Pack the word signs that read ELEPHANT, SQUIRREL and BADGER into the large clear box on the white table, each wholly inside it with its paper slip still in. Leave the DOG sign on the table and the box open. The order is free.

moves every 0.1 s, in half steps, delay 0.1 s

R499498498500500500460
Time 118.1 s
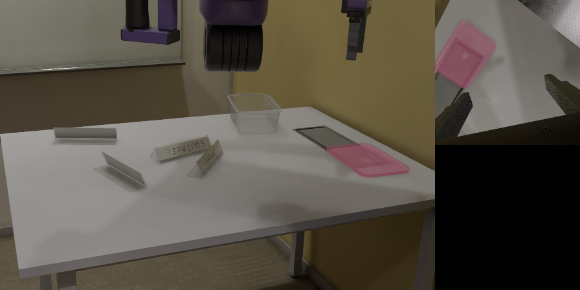C520 R593574635500600500464500407110e510522648

R493502499500496500460
R480510501500488500460
R462520504498478501500
R440532507498470501460
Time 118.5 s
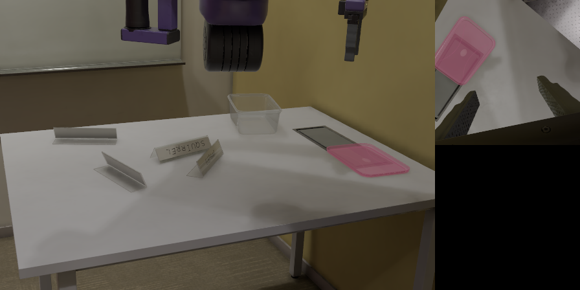C520 R591575636500600500468500405089e508522648

R425542508497466499466
R419544509497464499500
R420544511496464502500
R420546511496464502500
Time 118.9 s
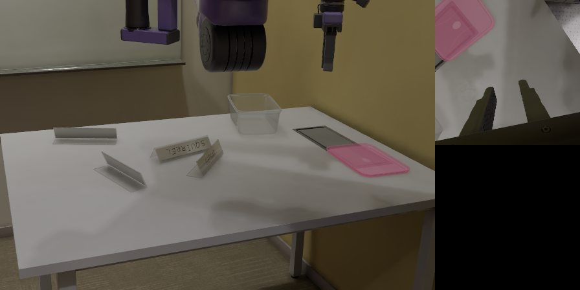C520 R573585638500600498496498400036e491526647

R420546511497466499500
R419544509497466499500
R420544511498464501500e418532473
R421544510498464501500e420530468
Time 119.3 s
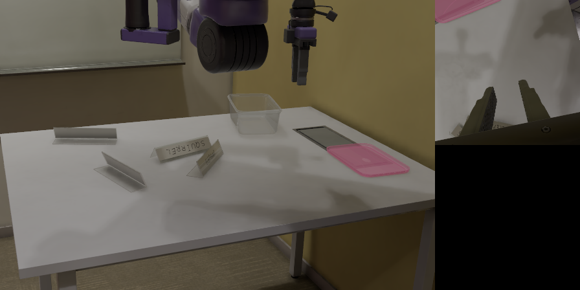C520 R555596641501600496523496403036e472531643

R420546511497466499500e420530461
R420544511497466499500e418532455
R420544511497464499500
R420544511497464499500
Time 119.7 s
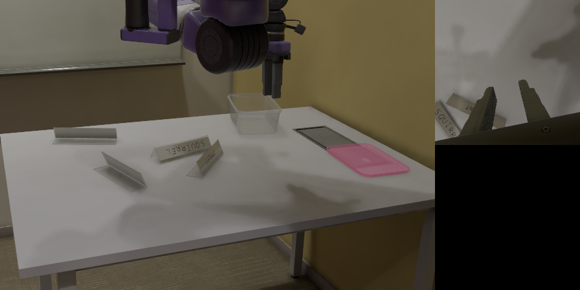C520 R537606643504600494549493413036e453538634

R421546510497466499500
R422546511498466501500
R421544512500464500500
R421544512499464498500
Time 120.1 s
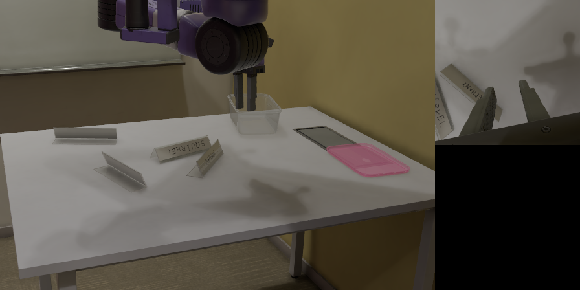C520 R520617646506600494570491429036e438545622

R421544512499466498500
R421544512499466498500
R422544511499466498500
R426542510499464498500
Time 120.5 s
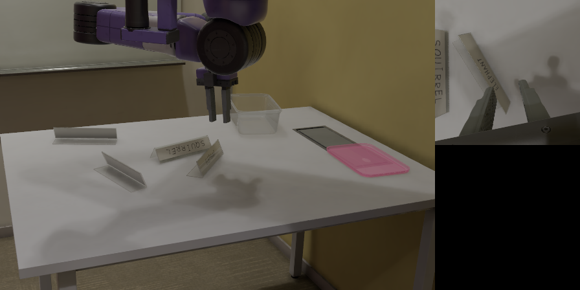C520 R502627648510599495586489451036e426552607

R441532508500470500500
R461520507500478500500
R480510504500486500500
hold
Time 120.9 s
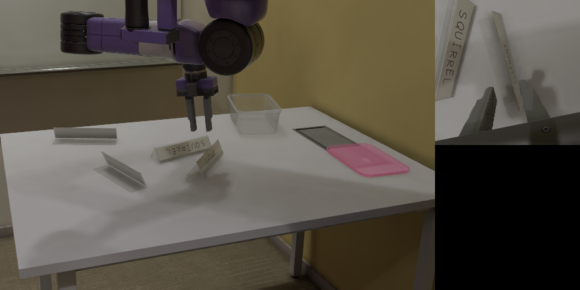C520 R490634650512599496594488470036e421556596

hold
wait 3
R502496499
hold
R502496499
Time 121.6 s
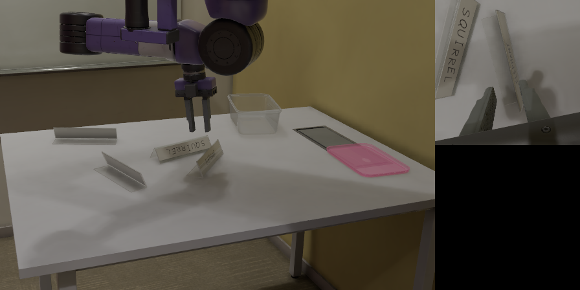C520 R490634650512599496595488470036e420557595

hold
hold
R501510493503498494500
R499524485504498486500
R499538476507498478500
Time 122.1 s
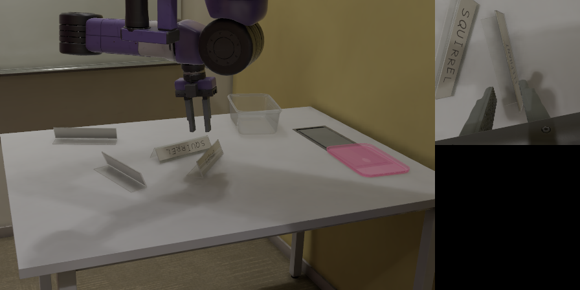C520 R490634650512599497595487470036e420558593

R504548473510496472500
R513552482511494469500
R523552492510494472500
R525546500508496480500
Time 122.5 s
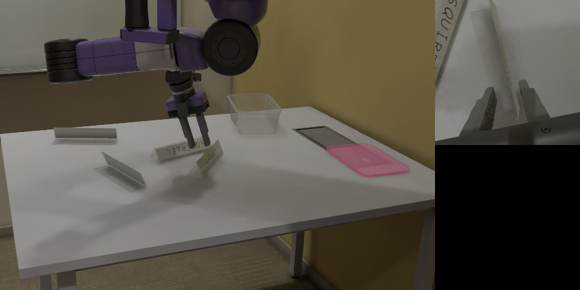C520 R491645645532594504591470472036e416572576

R520534503504498486500
R514522504
R510514502
hold
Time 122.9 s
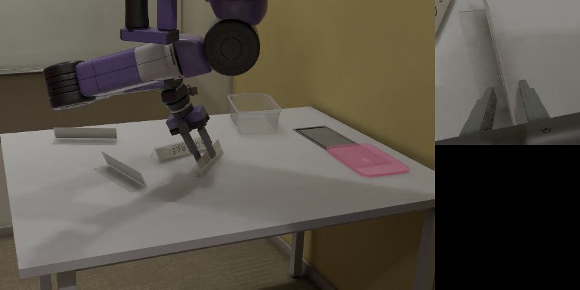C520 R495654646543590508588461473036e418582571

hold
hold
R500498500500500500464
hold
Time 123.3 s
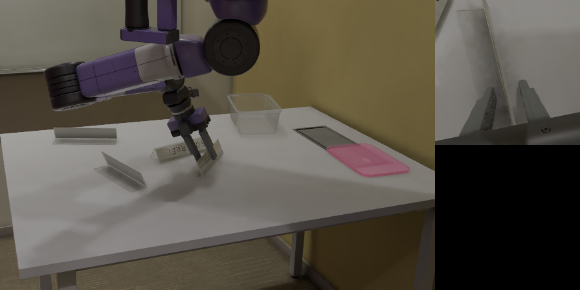C520 R496655646543590508588461473036e418583571

hold
hold
hold
hold
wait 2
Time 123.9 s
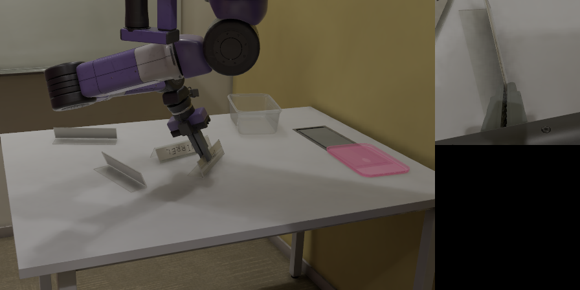C520 R496655646543590508588461473003e418583571

hold
R502486499e500504496
R502470499e496494497
R502448499
R502426504
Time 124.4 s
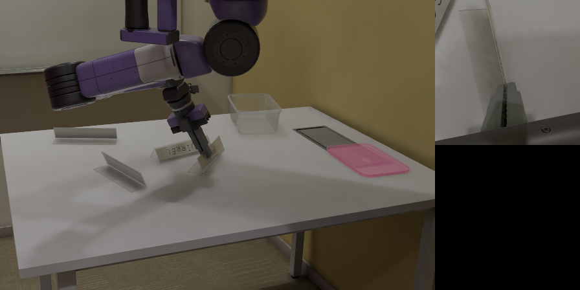C520 R496652645543590508588461473003e418583571

R507412514500498500500
R515408528500496500500
R528424553500492500500
R537446575499490498500
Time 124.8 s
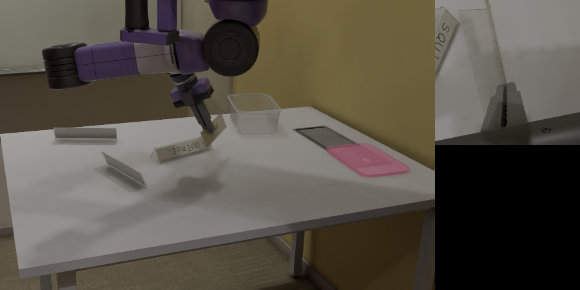C520 R498632650542590510589462475003e416572576

R544468588501490497500
R547486593502488499500
R546496596503488501500
R546498596503488501500
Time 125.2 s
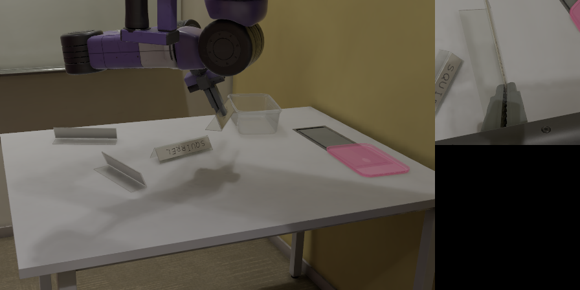C520 R508627670542590512590461482003e421568595

R546500596503488501500
R546500596502488499500
R545500594502488499500
R545500594503488501500
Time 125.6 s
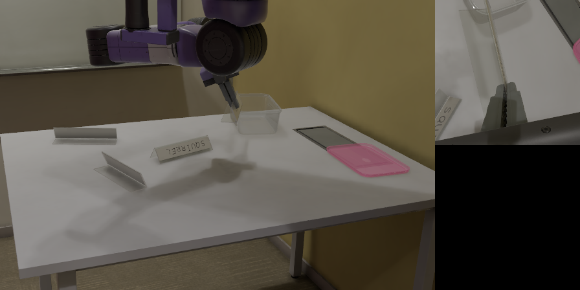C520 R518627691541590516591460490003e432567614

R545500594503488501500
R546500596501488502500
R544500597503488501500
R543500595503488501500
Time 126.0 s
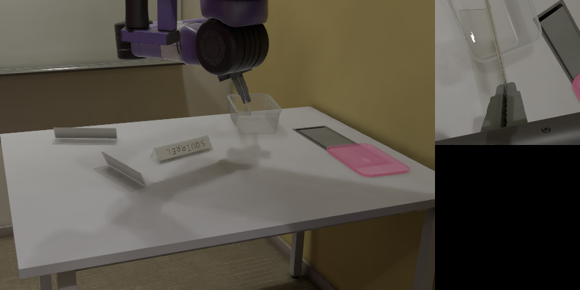C520 R528627712539590519592461498003e447565630

R543500595503488501500
R543500595503488501500
R541500591503488501500
R538498584503488501500
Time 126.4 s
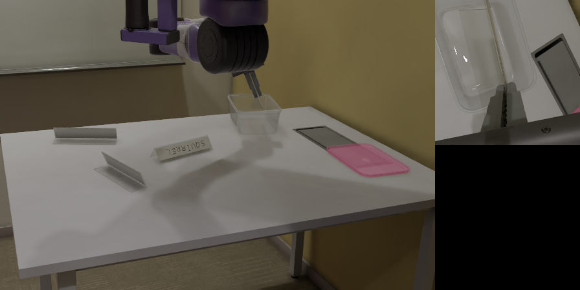C520 R538628733537590522592461506003e467564643

R526498563503490501500
R513498538503492501500
R505498518
hold
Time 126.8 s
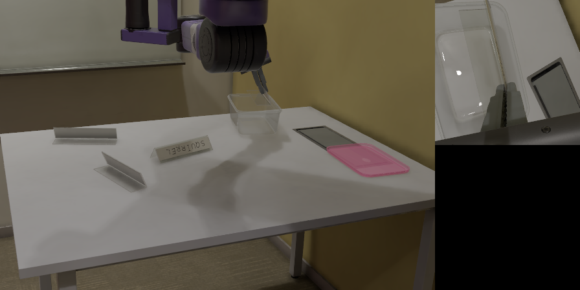C520 R543628745536590525591460512003e484564650

hold
hold
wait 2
R496496497
hold
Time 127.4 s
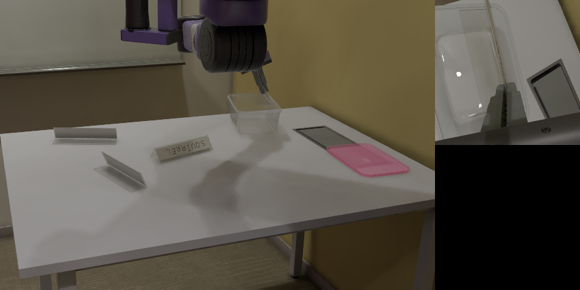C520 R544628746536590525591461512003e485564650

R496496497
hold
hold
R502512499
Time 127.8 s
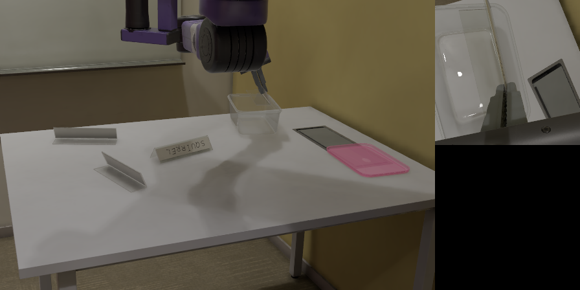C520 R543628745536590525591461512003e484564650

R501530502
R501550502501498502500
R500564500
R500570500500498500500
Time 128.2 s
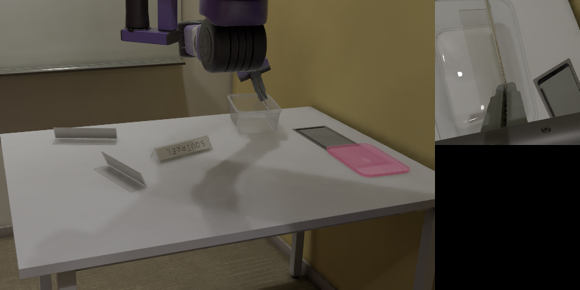C520 R543637746535590526591461513003e486567650

R499566498
R499554498
R499542498
R502526499
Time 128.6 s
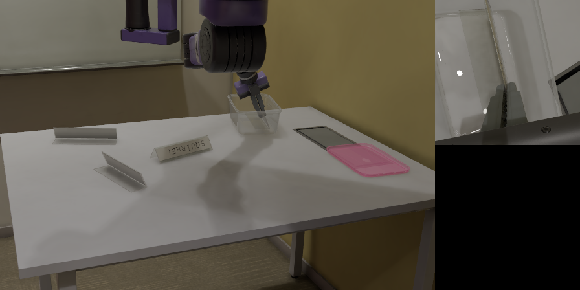C520 R543651746535590526591461513003e490575649

R499516498500500500511
R499504498
hold
hold
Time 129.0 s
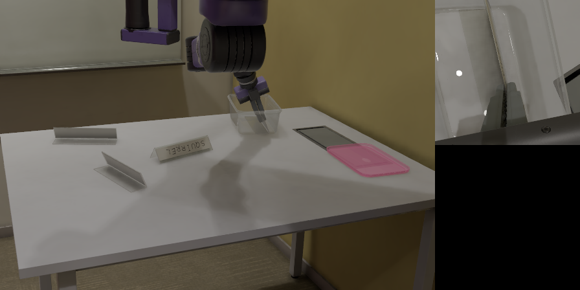C520 R543654746535590525591461513013e492577649

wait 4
R502496499
hold
hold
hold
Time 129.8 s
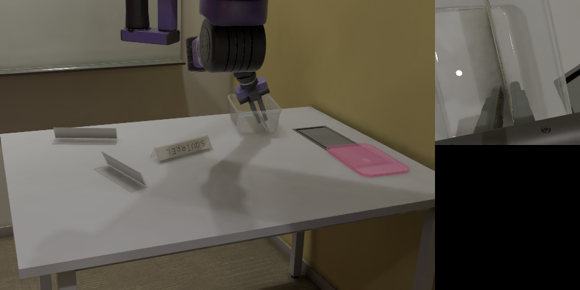C520 R543655746535590525591461513014e492577649

R495480494
R487462489
R482434487
R480410483500498500522
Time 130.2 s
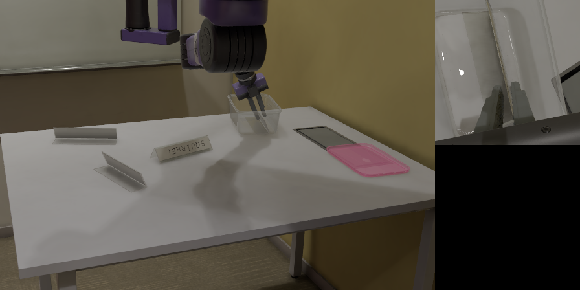C520 R541649745535590526591461513014e488575649

R465404480498492501500
R445416477496484502500
R422444471496476505500e426470476
R403470465494472505500
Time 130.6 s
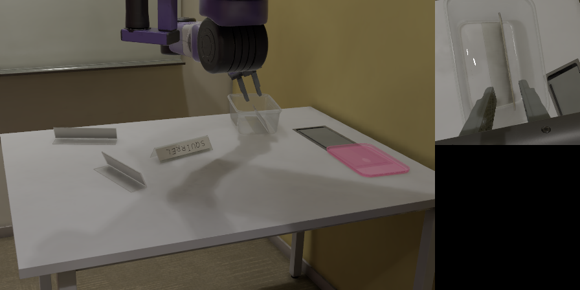C520 R532631741531591528590463522036e474565646

R395488463493472504500
R392496462493470504500
R392498462493470504500
R393498464493472504500
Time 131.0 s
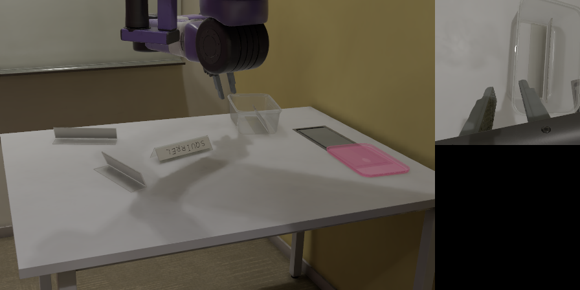C520 R508629733521593530584467544036e457562638

R395500463492470502500
R394502461492470502500
R392504462492470502500
R395502463492470502500
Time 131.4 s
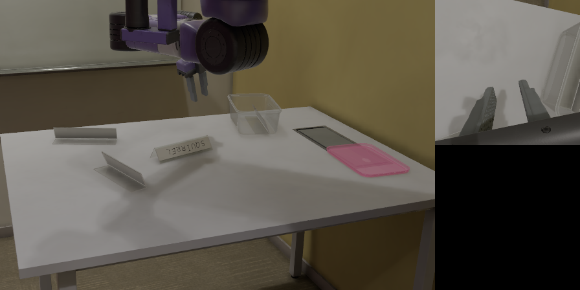C520 R487629726514595529574471561036e444560628

R395502463492470502500
R394502461494470501500
R394504461494470501500
R395504463491470500500
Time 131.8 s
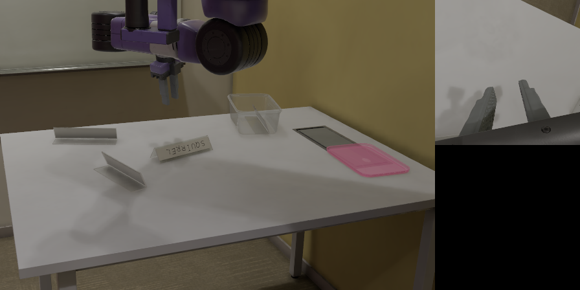C520 R463631717507596526557475578036e434558618

R396502462491470500500
R395502460493470499500
R394504461493470499500
R396504462492470497500
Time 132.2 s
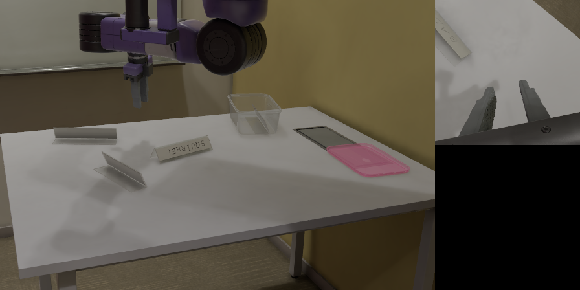C520 R437632708502598521535480592036e428558610

R396502462492470497500
R396502462495470498500
R399504463495470498500
R409502464494470497500
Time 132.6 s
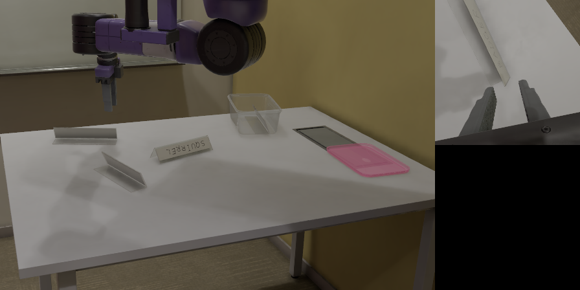C520 R413633699500599516512484598036e425558605

R435500475495476498500
R459500486496484500500
R481498494497492499500
R496496497
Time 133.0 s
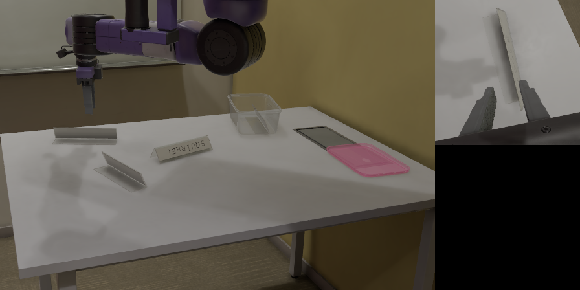C520 R401634695500599512497488599036e425559605

hold
R502496499501500502500
hold
hold
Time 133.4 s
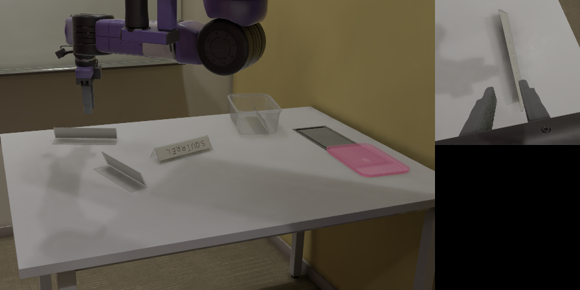C520 R400634695500599512496488599036e425559605

R500498500
hold
R504504500504500503500
R513514502508498507500
R521530505513498511500
R525544509520498517500
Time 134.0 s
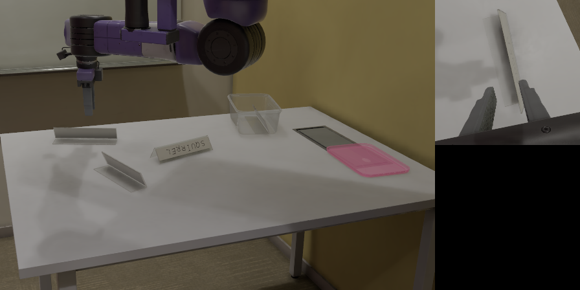C520 R401636695497599515495485599036e424559603

R519552515524496519500
R508554520525494518500
R499550523522496516500
R492540520515498510500
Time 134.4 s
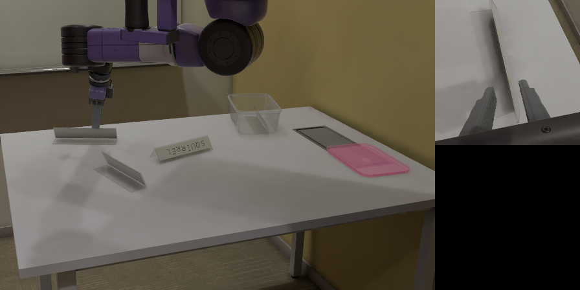C520 R405647699483594530496469595036e421565595

R492528515510498506500
R496518509
R497508504
hold
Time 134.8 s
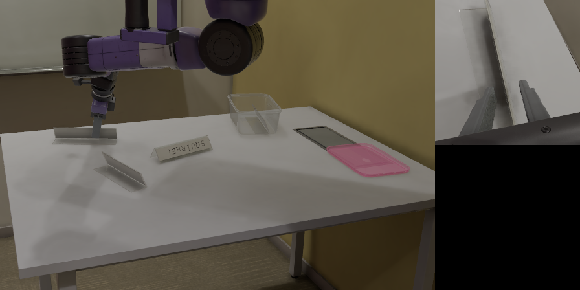C520 R403655702478590537496461592036e421571594

hold
R502498499500500500464
hold
hold
R499496498
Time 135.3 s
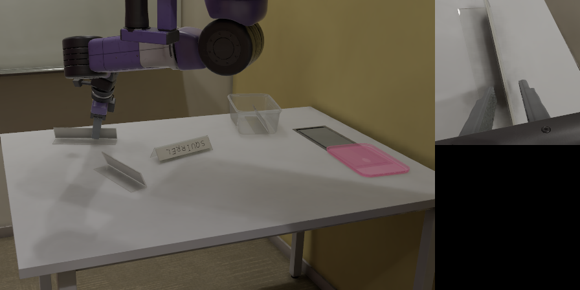C520 R403656702478590537496461592035e422571595

hold
hold
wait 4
R503498501
hold
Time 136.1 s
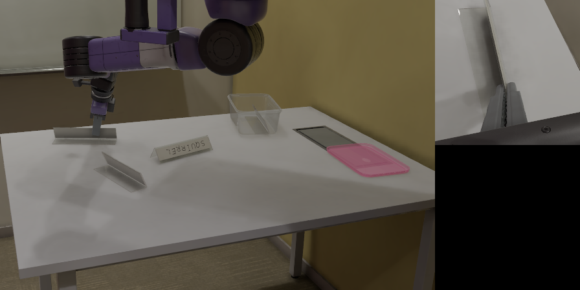C520 R403656702478590537496461592003e422571595

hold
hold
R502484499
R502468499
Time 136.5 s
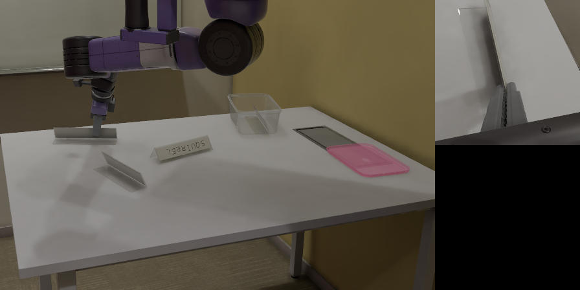C520 R403656702478590537496461592003e422571595

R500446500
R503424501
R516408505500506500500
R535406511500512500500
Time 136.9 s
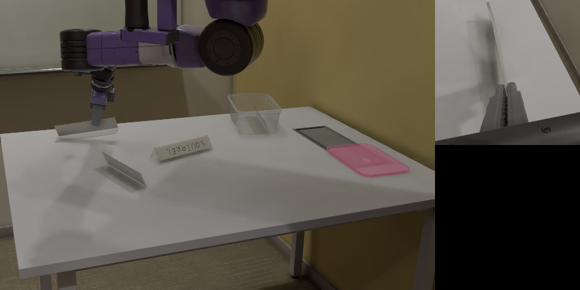C520 R403645703478590538496461592004e420565594

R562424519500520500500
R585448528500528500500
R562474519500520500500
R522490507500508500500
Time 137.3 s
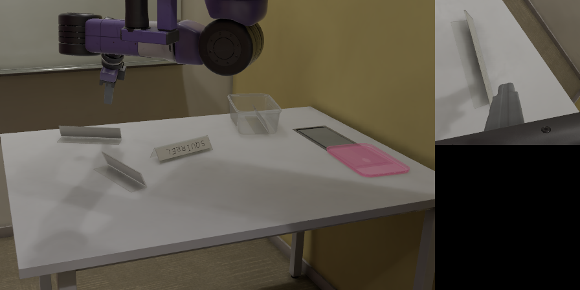C520 R413630706482590540507461592000e420557595

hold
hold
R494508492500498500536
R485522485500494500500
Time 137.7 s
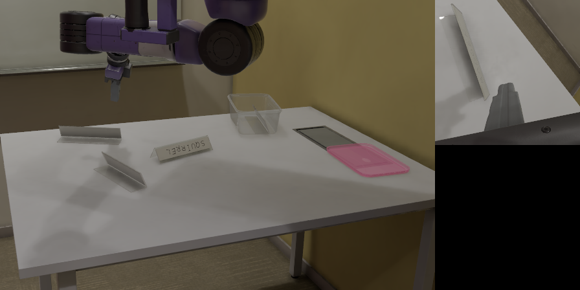C520 R419628708485590541513461591000e420556596

R477538478500492500500
R471548475500490500500
R468554474500490500500
R469554480500492500500
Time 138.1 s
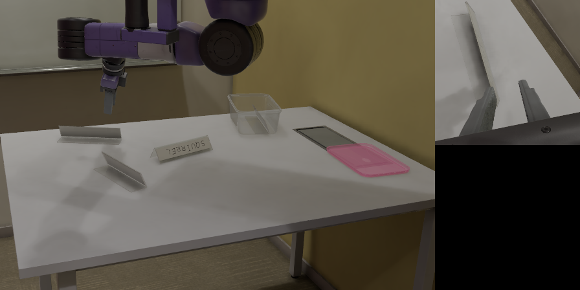C520 R414636703483590540508461592036e419561592

R476558492500494500500
R481556508
R489548513
R491536514
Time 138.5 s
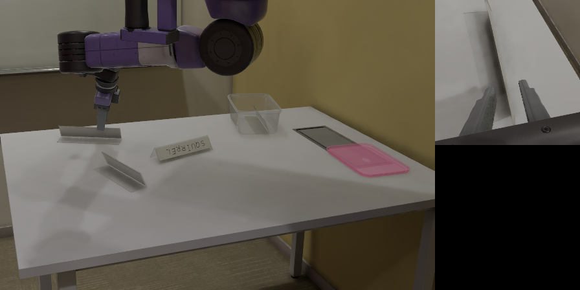C520 R408649702481590539504461592036e420568592

R495522512
R499512507
R499504503
hold
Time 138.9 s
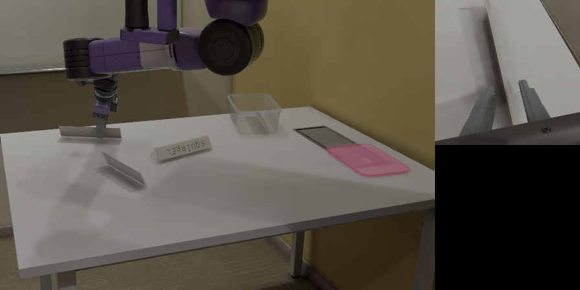C520 R407655704481590539504461592036e422572595

hold
R502496499500500500464
hold
hold
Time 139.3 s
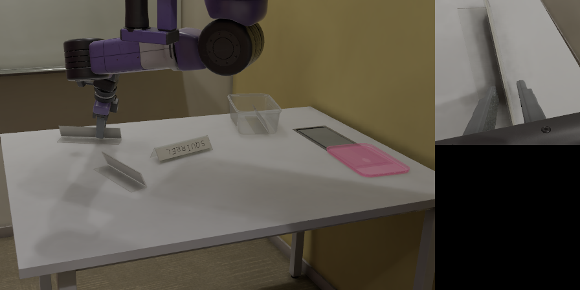C520 R406656704481590539504461592019e422572595

hold
hold
hold
R500484500
R502470499
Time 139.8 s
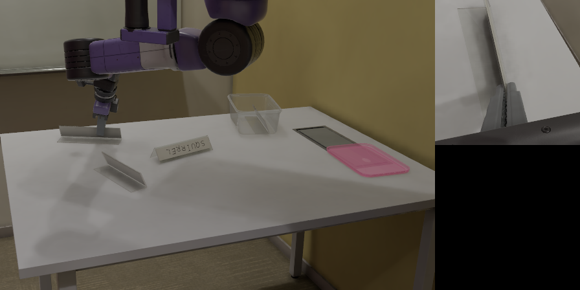C520 R406656704481590539504461592003e422572596

R502446499
R502426499
R514410504500506500500
R532408510500512500500
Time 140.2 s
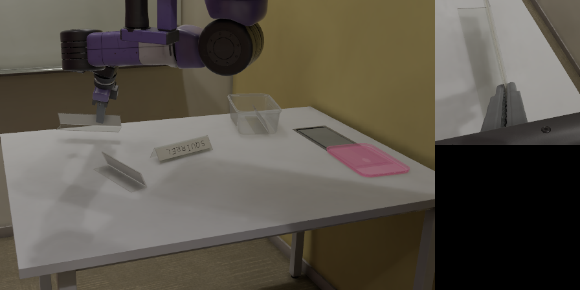C520 R407643705481590539504461592003e421567594

R559424518500518500500
R583444524500526500500
R595466531500530500500
R600484531500530500500
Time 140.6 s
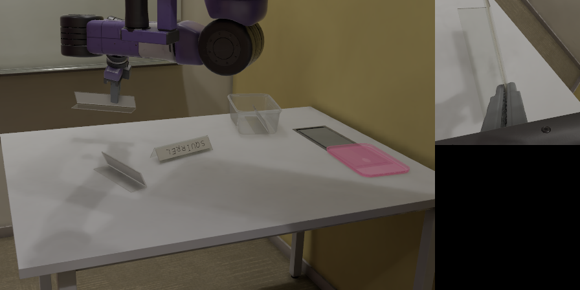C520 R421628709488590542519461590003e421558596

R603496532500530500500
R603498532500530500500e520498539
R603498532500532500500e523500540
R603498532500532500500e525502543
